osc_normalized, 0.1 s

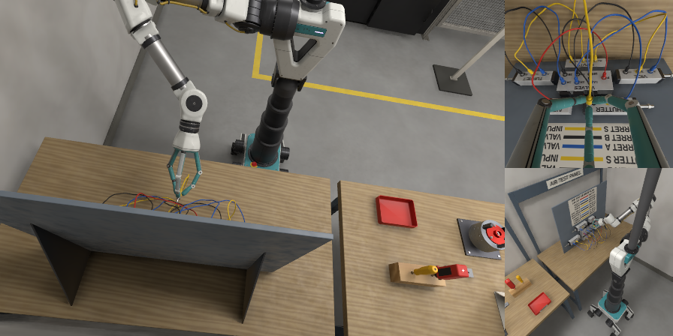R 590 -343 1088, 74 -4 -67, 38 85 36, 13, tips 0 -11 200, 8 8 198, -14 8 200. Base. Camera 907 -191 1964, -45 7 -89, -10 99 13

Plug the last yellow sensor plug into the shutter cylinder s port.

[0.078, 0.039, -0.039, 0.010, 0.005, 0.017, 1.00, 0.000, 0.000, 0.000, 0.000, 0.000, 0.000, 0.000, 0.000, 0.000, 0.000, 0.000, 0.000]
